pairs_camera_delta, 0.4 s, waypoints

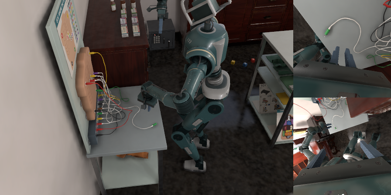R 90 -437 1725, -5 99 11, 4 -11 99, 110. L 3 69 1655, -2 60 80, -87 -40 28, 19. Base. Camera 2028, -4 -73 -68

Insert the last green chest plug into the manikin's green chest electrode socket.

R: position x=+0 y=+0 z=+0 rotation rx=+0.6 ry=-0.1 rz=-0.3 | L: position x=+16 y=+19 z=-11 rotation rx=+0.4 ry=-14.8 rz=-41.3 | base forward=+0 left=+0 turn_left=+0.0
